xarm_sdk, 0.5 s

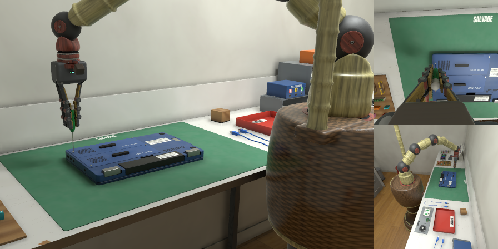R 602 510 133, 0 0 -100, 0 -100 0, 13. Base. Camera -498 965 448, 74 -61 -27, -63 -78 2
arm.set_servo_cartesian([601.7, 510.2, 133.4, 179.9, 0.0, -0.1])
arm.set_gripper_position(83)
base.move(0.0, 0.0, 0.0)

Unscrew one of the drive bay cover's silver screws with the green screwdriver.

arm.set_servo_cartesian([602.9, 510.1, 128.2, 180.0, 0.2, 67.9])
arm.set_gripper_position(0)
base.move(0.2, 0.1, 0.0)
